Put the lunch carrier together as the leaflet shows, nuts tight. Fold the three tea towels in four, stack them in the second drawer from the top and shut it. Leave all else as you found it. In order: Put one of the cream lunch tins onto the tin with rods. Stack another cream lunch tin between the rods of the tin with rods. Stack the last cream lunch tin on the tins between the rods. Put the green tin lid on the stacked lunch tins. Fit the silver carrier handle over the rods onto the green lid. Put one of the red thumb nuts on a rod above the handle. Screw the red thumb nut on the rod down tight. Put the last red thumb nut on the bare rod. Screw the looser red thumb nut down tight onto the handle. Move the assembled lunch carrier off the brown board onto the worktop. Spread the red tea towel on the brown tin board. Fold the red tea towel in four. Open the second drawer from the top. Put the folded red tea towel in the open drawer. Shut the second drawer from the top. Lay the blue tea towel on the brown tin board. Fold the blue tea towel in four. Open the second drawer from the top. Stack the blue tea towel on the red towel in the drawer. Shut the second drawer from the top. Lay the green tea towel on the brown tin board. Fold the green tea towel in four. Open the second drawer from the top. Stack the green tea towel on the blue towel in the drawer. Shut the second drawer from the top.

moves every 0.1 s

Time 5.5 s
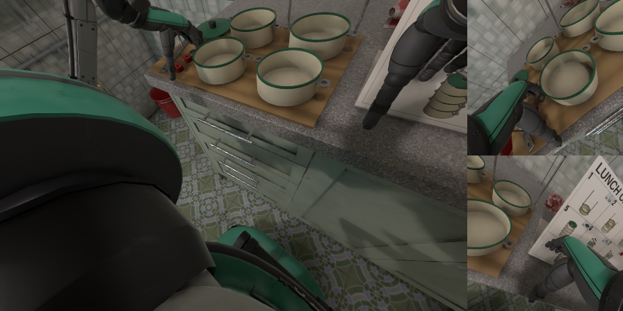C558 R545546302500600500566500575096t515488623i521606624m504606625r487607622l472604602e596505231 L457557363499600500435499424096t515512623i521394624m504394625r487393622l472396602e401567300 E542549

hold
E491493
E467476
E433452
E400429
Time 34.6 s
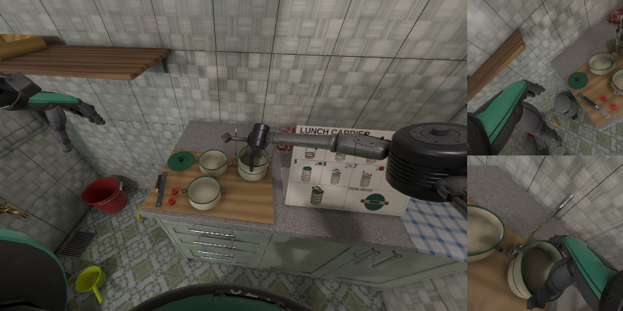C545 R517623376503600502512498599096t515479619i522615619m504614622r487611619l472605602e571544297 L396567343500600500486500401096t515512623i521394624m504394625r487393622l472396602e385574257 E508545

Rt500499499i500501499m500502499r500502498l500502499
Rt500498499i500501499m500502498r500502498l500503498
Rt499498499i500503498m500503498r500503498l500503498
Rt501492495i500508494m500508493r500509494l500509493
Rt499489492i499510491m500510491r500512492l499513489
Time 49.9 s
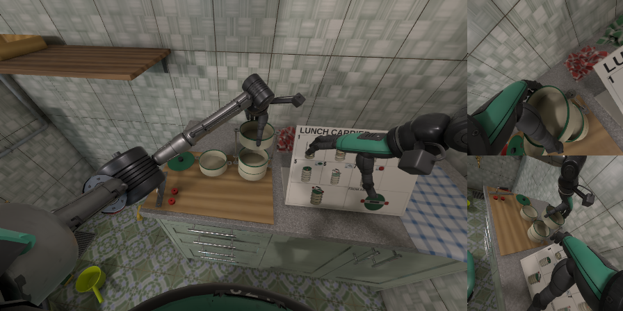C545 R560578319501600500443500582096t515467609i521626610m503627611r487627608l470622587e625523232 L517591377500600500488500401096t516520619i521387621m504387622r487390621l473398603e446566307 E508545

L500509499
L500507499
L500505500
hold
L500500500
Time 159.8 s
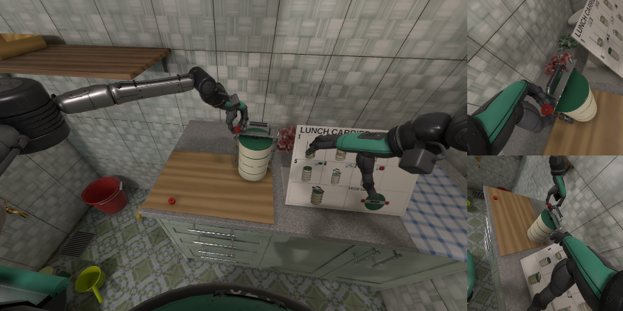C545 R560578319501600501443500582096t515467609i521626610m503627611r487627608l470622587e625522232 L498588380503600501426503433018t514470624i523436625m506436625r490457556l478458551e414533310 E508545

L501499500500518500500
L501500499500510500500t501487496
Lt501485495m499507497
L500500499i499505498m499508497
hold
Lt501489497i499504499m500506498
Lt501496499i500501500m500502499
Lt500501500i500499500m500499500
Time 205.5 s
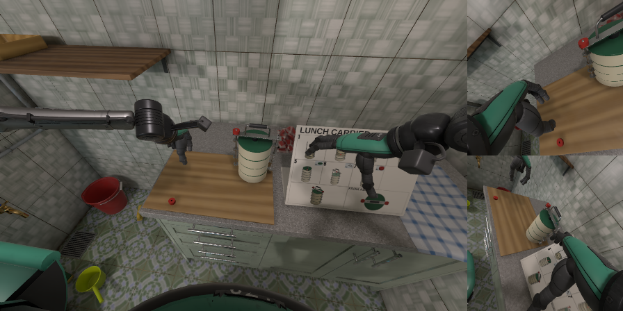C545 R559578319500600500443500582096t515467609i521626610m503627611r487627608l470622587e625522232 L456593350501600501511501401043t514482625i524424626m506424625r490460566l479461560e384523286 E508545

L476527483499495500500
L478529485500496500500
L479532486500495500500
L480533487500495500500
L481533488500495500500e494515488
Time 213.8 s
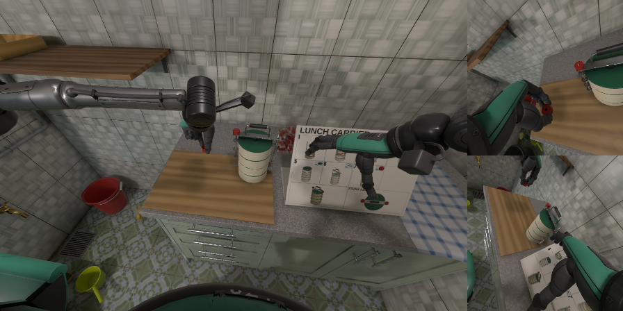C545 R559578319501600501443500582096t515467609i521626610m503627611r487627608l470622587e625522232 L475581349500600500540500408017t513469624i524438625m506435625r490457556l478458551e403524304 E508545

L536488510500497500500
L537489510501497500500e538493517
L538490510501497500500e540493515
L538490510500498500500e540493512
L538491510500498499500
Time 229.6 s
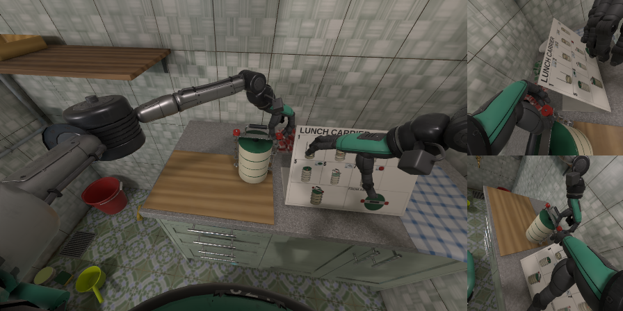C545 R559578319501600500443500582096t515467609i521626610m503627611r487627608l470622587e625522232 L535588371505600498410504457028t515475624i524432626m506431625r490459563l478460556e441542315 E508545

L500500499500477500500t500501500r500500502l501501504
L500500499499470500500r500500502
L500500499499467500500
L500500500500466500500r500500502l500500501
L501500500500465500500r500501501
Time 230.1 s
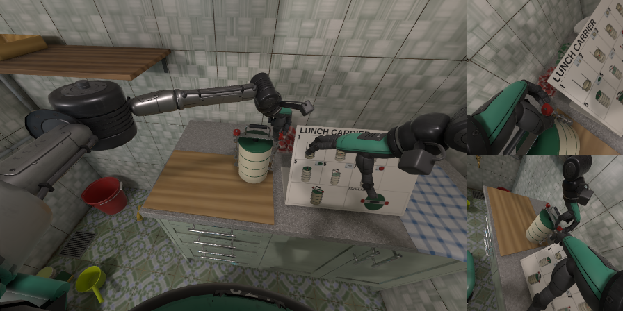C545 R559578319501600501443500582096t515467609i521626610m503627611r487627608l470622587e625522232 L535588371506600502447505416029t515475624i524431625m506431625r490459565l479461559e440536316 E508545

L501500500499465500500r500501501
L501500500499465501500e523494499
L501500500500466501500
L500500500500466500500
L500500500499465500500
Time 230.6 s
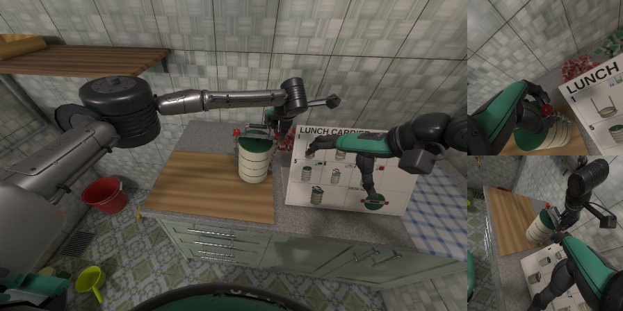C545 R559578319501600500443500582096t515467609i521626610m503627611r487627608l470622587e625522232 L535587371505600504501504400029t515475624i524431625m507431625r490460566l478461560e452534315 E508545

L501500501499465501500e537498491
L501500500500467501500
L501500500500473500500
L500501499499481500500t500498500i500503500m500503500
L499500499500490500500t500493500i500508500m500509500
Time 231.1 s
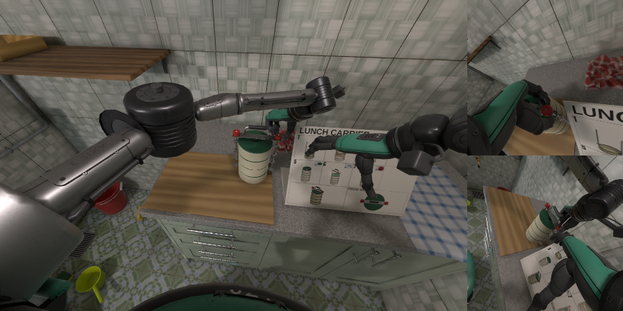C545 R559579319501600500443500582096t515467609i521626610m503627611r487627608l470622587e624522232 L535588371502600505553504415027t515474624i524433625m507433625r490460566l478461560e469535311 E508545

L499501499500496500500t500489500i500511500m500511500
Lt500499500i499500500m500500499
Lt501494498i499499499m499502498r500500498l501500498
Lt501487495i499501498m499504496r500500497
Lt501486495i499505498m499507497l501500497
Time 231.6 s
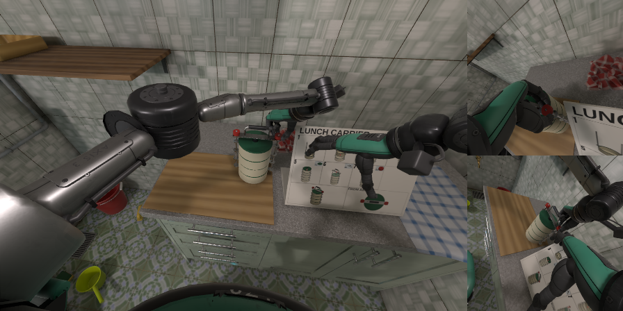C545 R559579319501600501443500582096t515467609i521626610m503627611r487627608l470622587e625522232 L535588371501600506555504416019t515470624i523437625m506435625r490460564l479461558e471535310 E508545

Lt501485496i499508498m500509497r500500497l501500497
L499500501500501500500r500500497
L499500501500506500500l501500498
L499500500500513499500i499506498r500500497l500500498
L499500500500521499500t500487496i499505499m500507498l500500498
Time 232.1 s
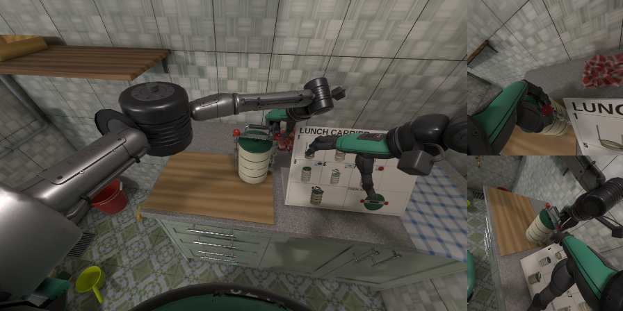C545 R559579319500600501443500582096t515467609i521626610m503627611r487627608l470622587e625522232 L535588371502600505543504410018t516470624i523438625m506436625r490460560l479461554e467535312 E508545

L500501500500527500500t499485495m500508497r500499497l500500498e468496509
L499501500500529500500t499487496m500507498l500499498
L499500499500530500500t499485495i499506498m500508497r500499498
L500500500500530499500r500499499
L500501500500530499500r500499499l500499499
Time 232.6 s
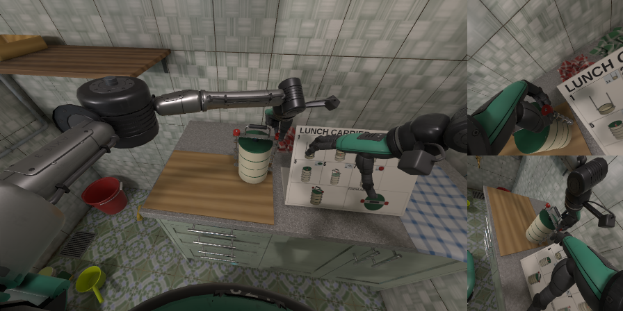C545 R559578319500600501443500582096t515467609i521626610m503627611r487627608l470622587e625522232 L535588371504600504490504401017t516470624i523438625m506436625r490459557l479460552e451534315 E508545

L499500499500530499500e474501502
L499500499500530500500
L500500500500530500500t498486496r499499499l500499499
L500500500500529500500
L500500500500529499500
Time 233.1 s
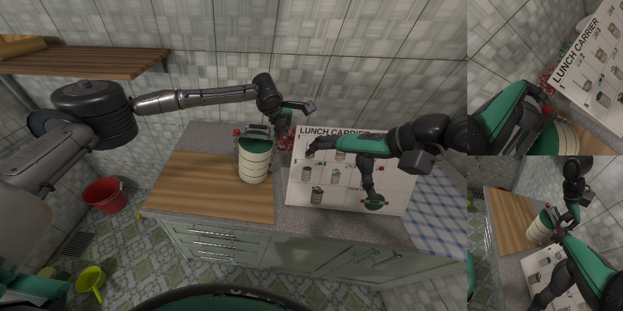C545 R559578319501600501443500582096t515467609i521626610m503627611r487627608l470622587e625522232 L535588371505600501439504421018t516470624i523438625m506436625r490458556l478458551e441536316 E508545

L500500500500530499500t498488497i500504499m500507498r500499500
L500499500500530500500t498491497i500503499m500505498
L500499501501529500500t499490497m500506498
L500499501501524499500
L500499500501517499500e505502500
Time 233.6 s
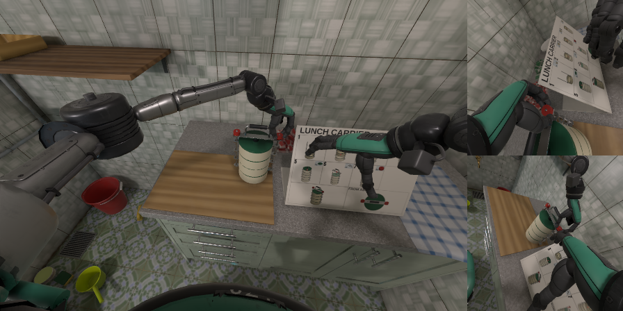C545 R559578319501600501443500582096t515467609i521626610m503627611r487627608l470622587e625522232 L535588371506600498409504459018t515470624i524438625m506436625r490457556l478458551e441541315 E508545

L500499500500509500500t499487497i499504499
Lt499490497i499503499
L500499500500501500500
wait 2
Lt499493498i500502499m500504498
Lt500497500i500501500m500501500
Lt500501500i500499500m500499500
Lt500501500i500499500m500499500
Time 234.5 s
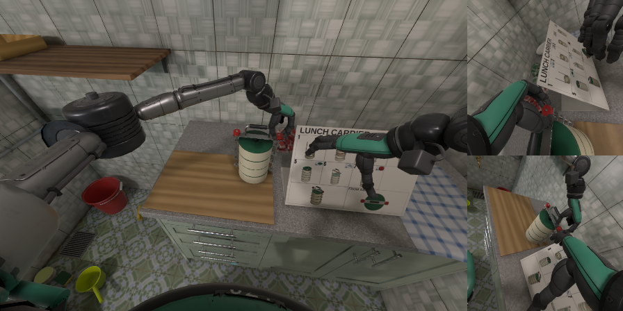C545 R559578319501600501443500582096t515467609i521626610m503627611r487627608l470622587e625522232 L535588371505600498407504464021t515472624i523437625m506434626r490457556l478458551e442541315 E508545

Lt500502500i500498500m500498500
Lt500502500i500497500m500497500
Lt500502500
Li500497500r500500501l500500501
L500500500500499500500r500503503l500501503
L500500499500493500500t500501500i500498500r500502506l501503504
L500500499500485500500r500501504l500501504
L500501499500476500500r500500503l500501502
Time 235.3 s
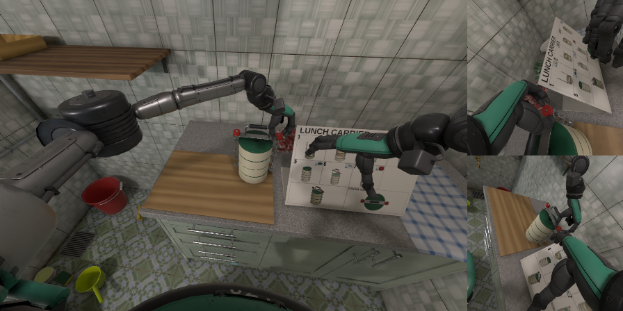C545 R559578319501600500443500582096t515467609i521626610m503627611r487627608l470622587e625522232 L535588371506600498411504454028t515474624i523432625m506431626r490459561l478461554e440539315 E508545

L499501500500470501500i500499500r500500502l500500502
L500500499499467500500r500500502
L501500499499466500500r500500502l501500502
L501500500500466500500r500500502
L501500500500465500500r500500502l501500502
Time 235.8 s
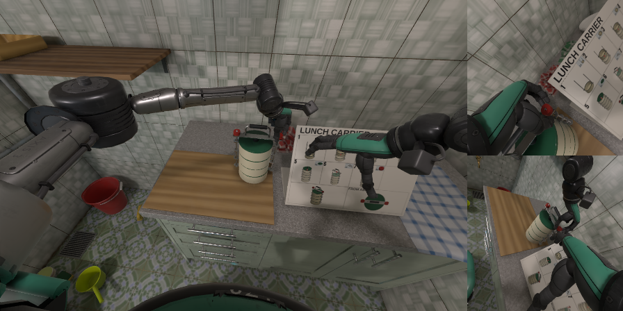C545 R559578319501600500443500582096t515467609i521626610m503627611r487627608l470622587e625522232 L535588371506600502452504412028t515475624i524431625m506431626r490459564l478461557e442534316 E508545

L501500500499465500500r500500502e525494500
L500500501499466501500l500500502
L500500501500466501500
L501499500500465500500
L501500500500465500500
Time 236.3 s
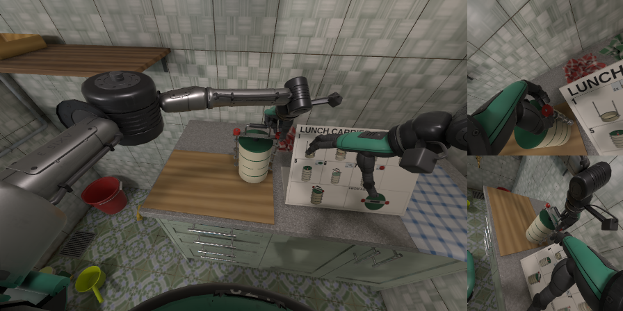C545 R559577319501600501443500582096t515467609i521626610m503627611r487627608l470622587e625522232 L535587372504600505514504401028t515475624i524431625m506431626r490459566l478461559e456533315 E508545

L501500500499467500500
L500500500499473500500
L500500499500481501500t500498500i500501500m500504499
L500500499500490501500t500493500i500507500m500509499
Lt500489501i500510501m500511500
